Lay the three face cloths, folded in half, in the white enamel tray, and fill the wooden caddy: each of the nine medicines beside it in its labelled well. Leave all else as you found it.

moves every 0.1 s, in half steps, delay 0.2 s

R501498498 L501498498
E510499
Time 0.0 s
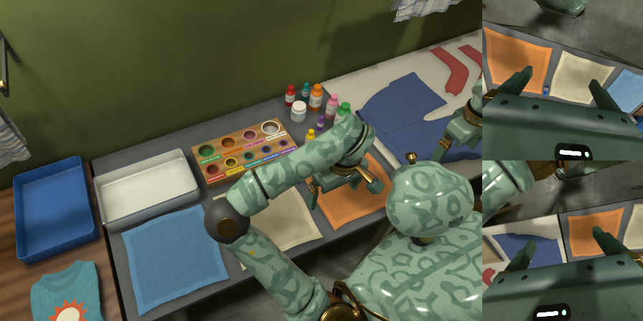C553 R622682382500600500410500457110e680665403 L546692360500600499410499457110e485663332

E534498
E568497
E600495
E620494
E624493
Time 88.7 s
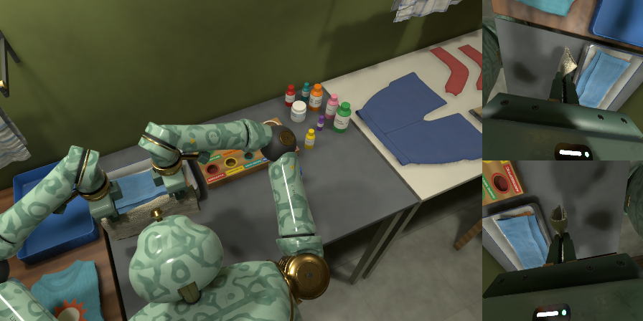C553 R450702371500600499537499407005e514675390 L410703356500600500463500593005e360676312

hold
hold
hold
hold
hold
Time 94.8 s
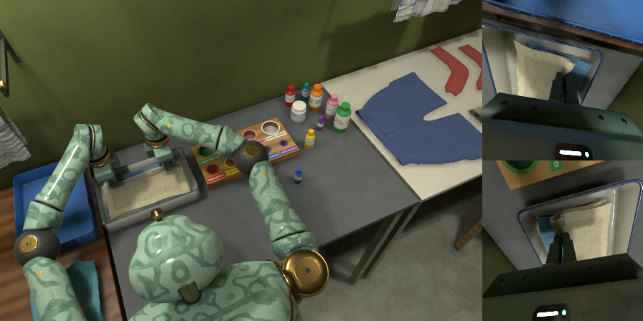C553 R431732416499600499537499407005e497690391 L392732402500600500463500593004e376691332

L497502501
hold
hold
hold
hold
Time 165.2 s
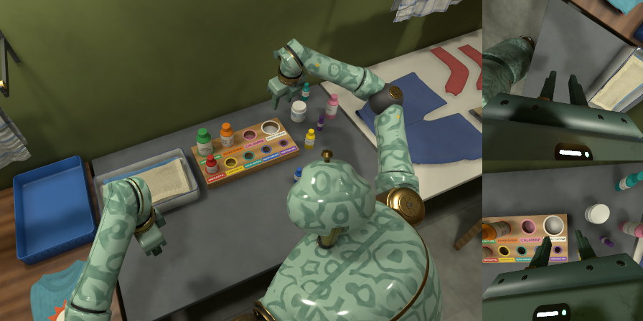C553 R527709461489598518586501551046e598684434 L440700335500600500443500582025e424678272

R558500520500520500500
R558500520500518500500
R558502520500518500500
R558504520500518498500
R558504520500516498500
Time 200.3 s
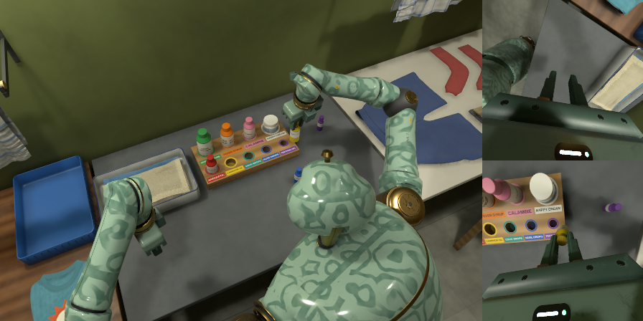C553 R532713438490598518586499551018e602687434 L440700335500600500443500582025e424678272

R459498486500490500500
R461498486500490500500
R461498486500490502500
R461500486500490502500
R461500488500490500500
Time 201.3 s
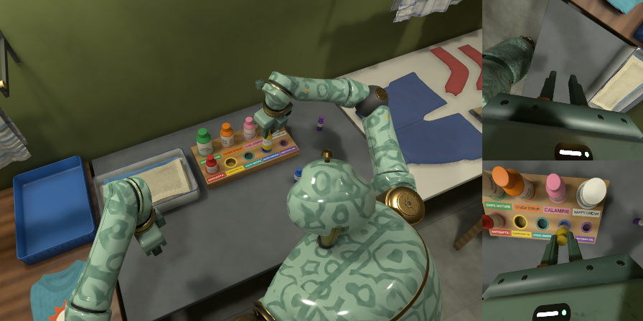C553 R509713431487598516576499565018e582685434 L440700335500600500443500582025e424678272

R461500486500492500500e460506496
R461500486500492500500
R461500488500492500500
R463498486502494502500
R463500484502494502500
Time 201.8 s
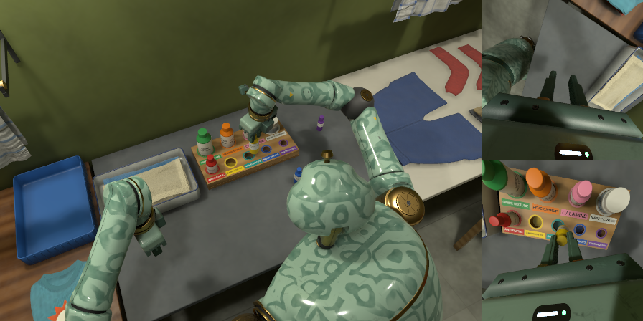C553 R498714428486598514570500572018e571685433 L440700335500600500443500582025e424678272

R459502484500494500500
R458502483500494500500
R461502484
R469504487500498500500
R473506489500498500500
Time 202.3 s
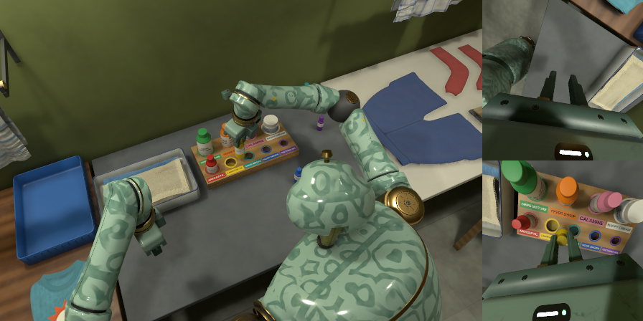C553 R487714424485598514566500575018e561685429 L440700335500600500443500582025e424678272

R481510492
R488512495
R494508497
R498506496
hold
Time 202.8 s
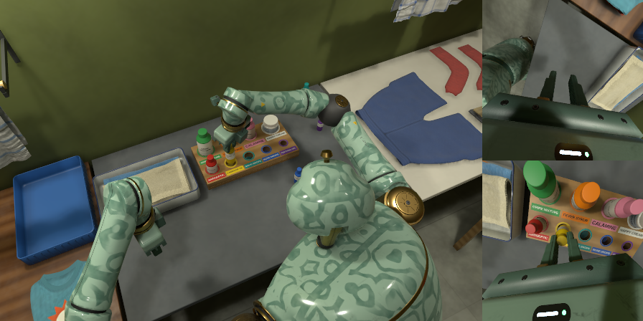C553 R481717422485598514565500576018e556686428 L440700335500600500443500582025e424678272

hold
R500498500
hold
hold
R502498498
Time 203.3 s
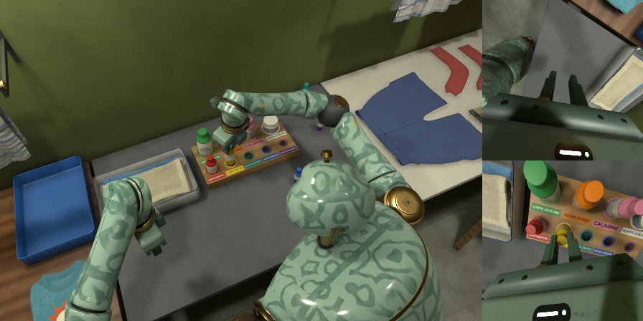C553 R481718422485598513565500576018e556686428 L440700335500600500443500582025e424678272

hold
R504500500
hold
R502502498
R500502498
R500504500
R502506500
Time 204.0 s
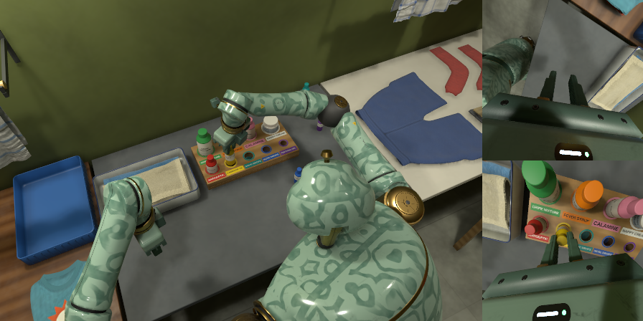C553 R481718421485598513565500576018e557687428 L440700335500600500443500582025e424678272

R502506498
R502506498
hold
hold
hold
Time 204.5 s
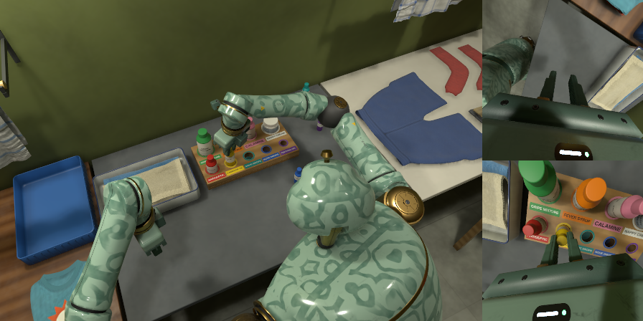C553 R481720422485598513565500576018e557688429 L440700335500600500443500582025e424678272

R500500498
R500504498
R500508500
R502510500
R502510498
R502510498
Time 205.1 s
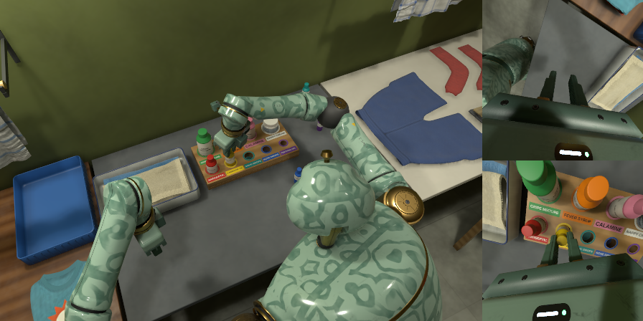C553 R481722422485598513565500576018e557689429 L440700335500600500443500582025e424678272

R500508500
R500504500
hold
hold
R502500498500498502520
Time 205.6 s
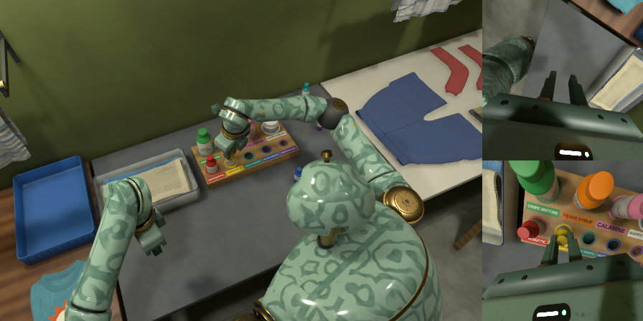C553 R481724422485598513565500576018e557691429 L440700335500600500443500582025e424678272

hold
R500498498500500500500
R500498498
hold
hold
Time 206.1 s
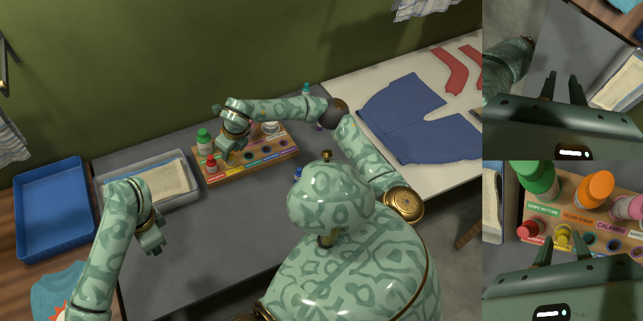C553 R481724421484598513565500576038e557691430 L440700335500600500443500582025e424678272

R502496500
R500492500
R500484500
R500474498
R502468498
R502466500
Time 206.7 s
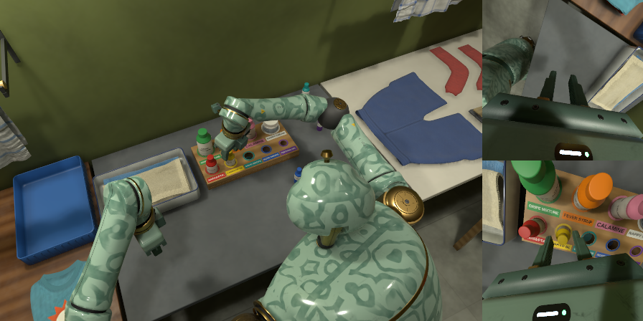C553 R481722422484598513565500576038e557689429 L440700335500600500443500582025e424678272

R514470505
R529474513
R544480521
R552486526
R554492526500502500500
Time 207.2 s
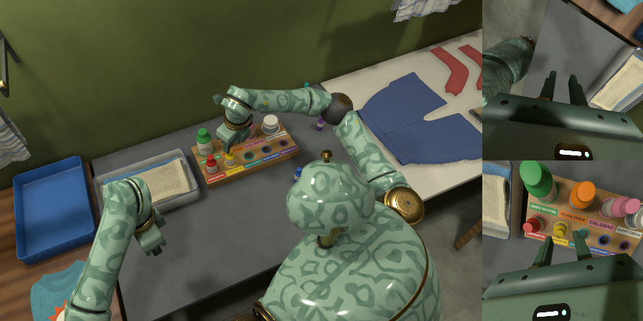C553 R485714424484598514564500576038e562684430 L440700335500600500443500582025e424678272

R550494525
R547496527502504500500
R545498529502504500500
R545496529502506500500e543512511
R545496531502506502500e541508508
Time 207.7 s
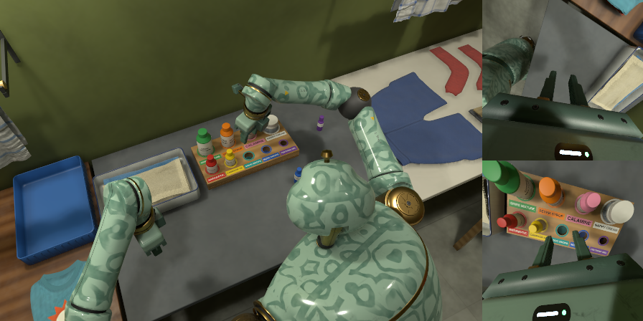C553 R499713431484598515566500575038e576685434 L440700334500600500443500582025e424678272

R545498533504508502500e544506507
R543498535504510500500
R543498535504510500500
R541498534504510502500
R541498534506510503500
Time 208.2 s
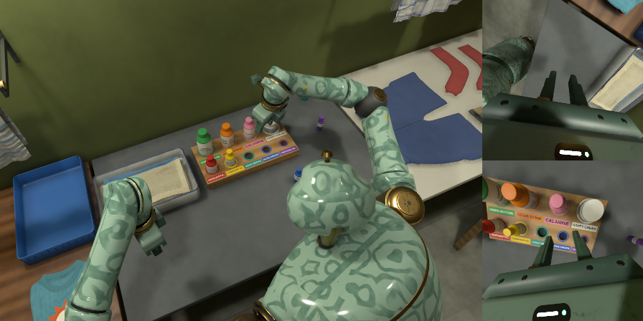C553 R511713441483597519572499570038e588687435 L440700335500600500443500582025e424678272

R540498536506512503500
R540498536506512503500
R538498536506512503500
R536498538506514505500
R534498540506514505500
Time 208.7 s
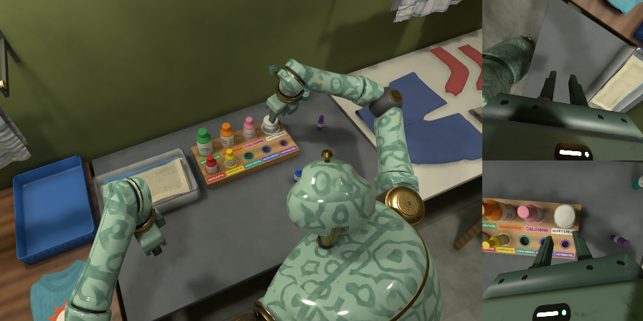C553 R522712451483595525579498562038e598688435 L440700335500600500443500582025e424678272

R534500540506512503500
R534500542506512503500
R534500544506512503500
R531500546506512503500
R531502548506512503500
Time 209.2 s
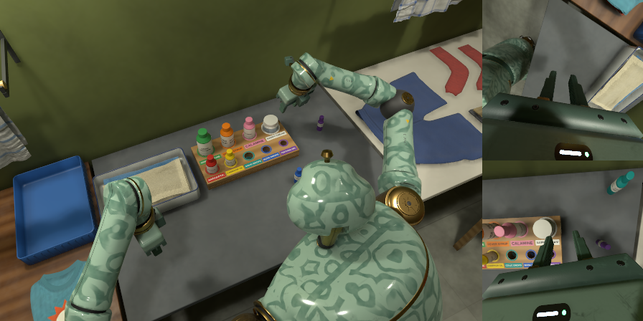C553 R531713462483593532586498551038e606691434 L440700335500600500443500582025e424678272

R529502547506512503500
R529502547506512503500
R527504547506512503500
R527504547504510502500
R525504547504508502500
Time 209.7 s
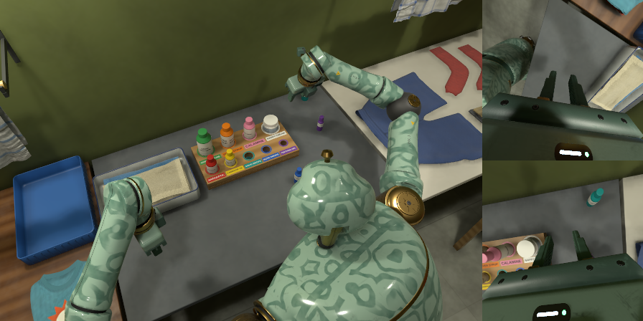C553 R539713476484591538591498541038e610693434 L440700335500600500443500582025e424678272

R523504547504508502500
R523504545504508502500
R523506547504506502500
R521510544
R518516542502502500500
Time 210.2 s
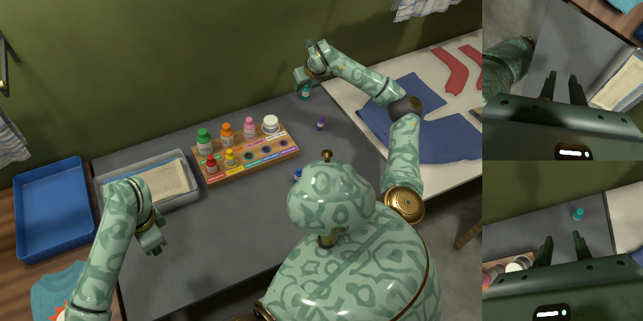C553 R545715489485590542594500534038e611695434 L440700335500600500443500582025e424678272

R516518540502502500500
R513516534502502500500
R509514525
R506510517
R505506513
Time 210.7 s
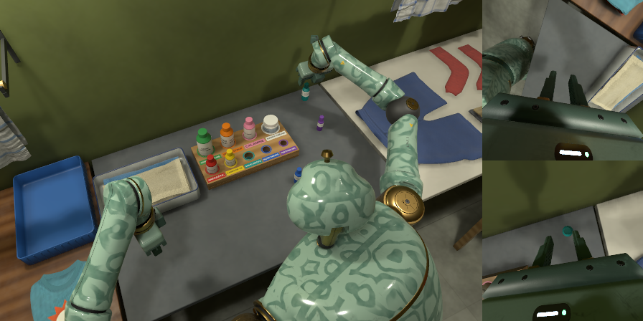C553 R549720500486589543595500532038e610697435 L440700335500600500443500582025e424678272

hold
hold
hold
R502498500
hold
R500500500
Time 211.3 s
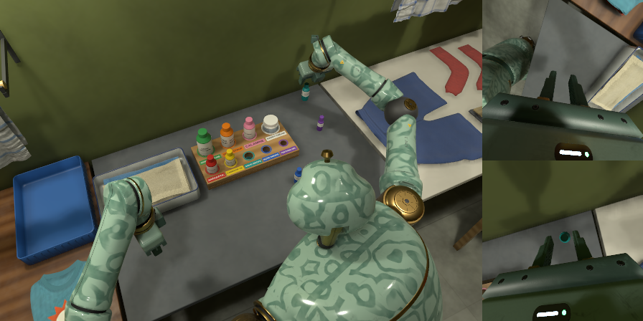C553 R550721502486589543595500532038e609697435 L440700335500600500443500582025e424678272

R500502500
R502506500
R502510500
R500514500
R500516500
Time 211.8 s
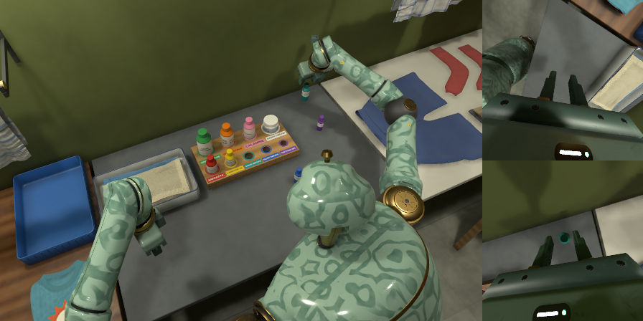C553 R550722503486589543595500532038e610698435 L440700335500600500443500582025e424678272

R502516500
R502516500
R500514498
R500512498
R502508498
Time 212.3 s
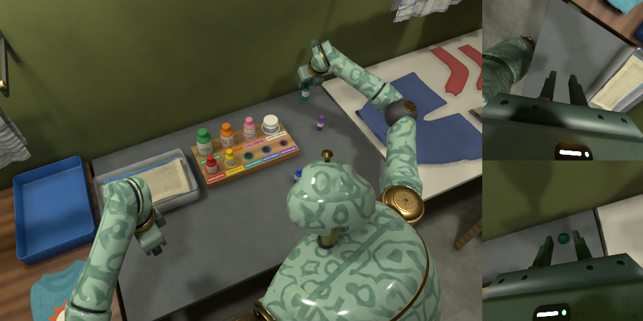C553 R550727503486589543595500532038e610700435 L440700335500600500443500582025e424678272

R502504498
hold
R500500500
hold
hold
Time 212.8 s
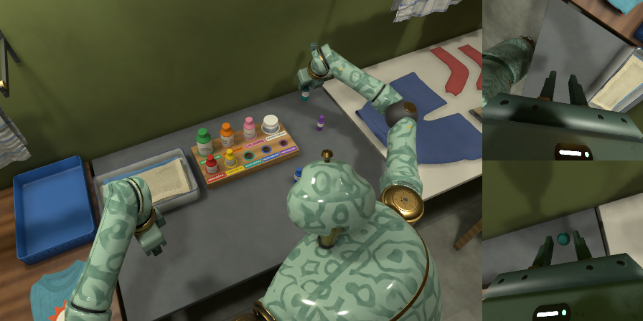C553 R550729503486589543595500532038e611701435 L440700335500600500443500582025e424678272

R502498498500500500496
hold
R500498498500500500496
hold
R500498500500500500496
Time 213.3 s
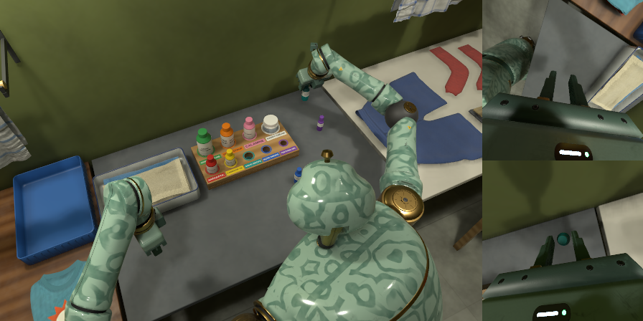C553 R550729503486589543595500532031e611701435 L440700335500600500443500582025e424678272

hold
R502498498500500500496
hold
R500498500500500500496
R500498500
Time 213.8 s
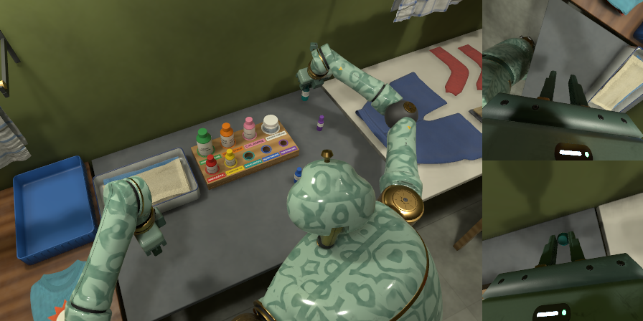C553 R550729503486589543595500532023e611701435 L440700335500600500443500582025e424678272

R500498498500500500496
hold
R502500500500500500496
hold
R500500500500500500496
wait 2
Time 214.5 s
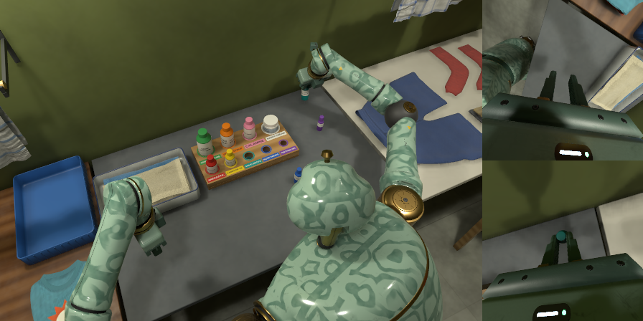C553 R550729503486589543595500532016e610701435 L440700334500600500443500582025e424678272

hold
hold
hold
R502500498502500500518
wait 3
R500498500
hold
